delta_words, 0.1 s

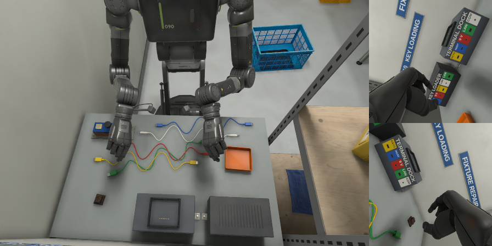R -263 750 261, -43 76 -48, 30 -38 -87, 13, tips 15 27 124, 15 67 125, 6 43 74, -10 40 66, -22 39 60. L 105 751 259, 43 76 -49, 32 38 87, 14, tips 15 -27 124, 15 -67 126, 6 -44 75, -10 -40 66, -22 -39 60. Base. Camera 901, -2 89 46, 100 3 0

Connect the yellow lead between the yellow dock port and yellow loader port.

R left 44 down 39 away 10 tipaway 7 cw 7 tipleft 3t500500500i500500500m500499500r500500500l500499500 L left 34 down 39 away 5 tipaway 7 ccw 6 tipright 4 open 1t500500500i500500500m500500500r500500500l500500500 B500500500
